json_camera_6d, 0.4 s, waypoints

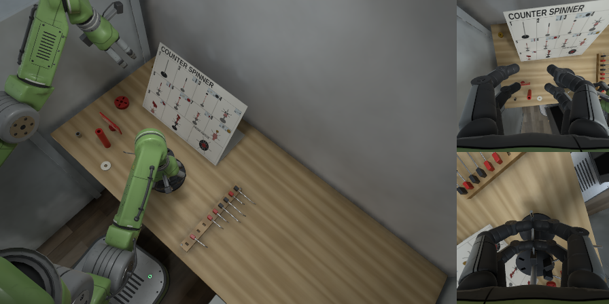R -197 94 996, 1 43 90, -93 33 -15, 0, tips 18 -7 130, 18 7 131, -18 7 130, -18 -7 131. L -316 -293 887, 18 20 96, 67 69 -26, 44, tips 18 30 147, 18 -30 146, -18 -30 146, -18 30 146. Base. Camera 1938, 8 -42 -90
{"right": {"position": [-0.197, 0.094, 0.996], "rotation": [0.359, 0.840, -0.406, -0.933, 0.328, -0.147], "gripper": 0.000, "thumb": [0.018, -0.007, 0.130], "index": [0.018, 0.007, 0.131], "middle": [-0.018, 0.007, 0.130], "ring": [-0.018, -0.007, 0.131]}, "left": {"position": [-0.316, -0.293, 0.887], "rotation": [0.721, -0.693, 0.012, 0.671, 0.693, -0.265], "gripper": 0.044, "thumb": [0.018, 0.030, 0.147], "index": [0.018, -0.030, 0.146], "middle": [-0.018, -0.030, 0.146], "ring": [-0.018, 0.030, 0.146]}, "base": [0.000, 0.000, 0.000]}

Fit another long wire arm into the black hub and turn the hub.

{"right": {"position": [-0.234, 0.098, 0.990], "rotation": [-0.059, 0.883, -0.465, -0.998, -0.055, 0.022], "gripper": 0.000, "thumb": [0.018, 0.003, 0.123], "index": [0.018, -0.011, 0.117], "middle": [-0.018, -0.009, 0.119], "ring": [-0.018, 0.009, 0.121]}, "left": {"position": [-0.316, -0.294, 0.887], "rotation": [0.717, -0.697, 0.013, 0.674, 0.690, -0.264], "gripper": 0.044, "thumb": [0.018, 0.030, 0.146], "index": [0.018, -0.030, 0.146], "middle": [-0.018, -0.030, 0.146], "ring": [-0.018, 0.030, 0.146]}, "base": [-0.001, 0.001, 0.000]}
